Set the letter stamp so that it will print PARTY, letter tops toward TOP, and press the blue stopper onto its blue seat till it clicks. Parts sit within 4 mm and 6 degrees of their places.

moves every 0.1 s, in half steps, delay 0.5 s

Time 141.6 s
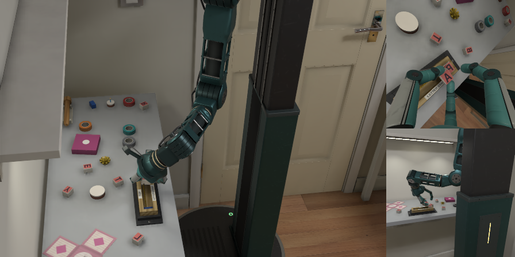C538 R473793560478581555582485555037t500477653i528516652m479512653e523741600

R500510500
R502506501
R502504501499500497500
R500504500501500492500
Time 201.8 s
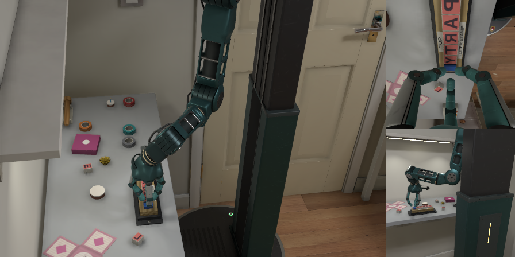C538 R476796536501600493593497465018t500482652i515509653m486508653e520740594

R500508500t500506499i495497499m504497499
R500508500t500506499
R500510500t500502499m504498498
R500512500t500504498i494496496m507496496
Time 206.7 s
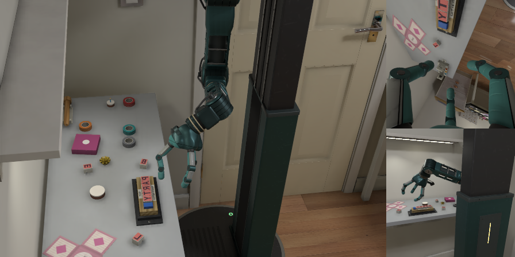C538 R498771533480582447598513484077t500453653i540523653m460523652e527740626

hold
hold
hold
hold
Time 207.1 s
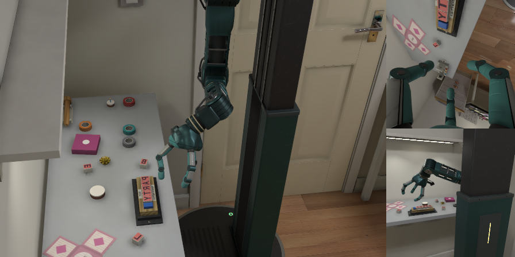C538 R499771533480582447598513484077t500453653i540523653m460523652e527740626

hold
hold
hold
hold
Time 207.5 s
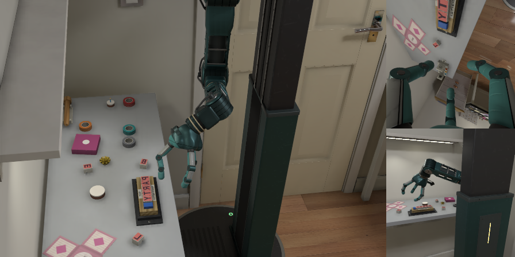C538 R499771533480582447598513484077t500453653i540523653m460523652e527740626

hold
hold
hold
hold
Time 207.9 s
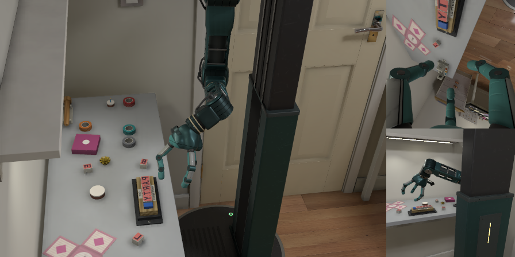C538 R499771533480582447598513484077t500453653i540523653m460523652e527740626

done
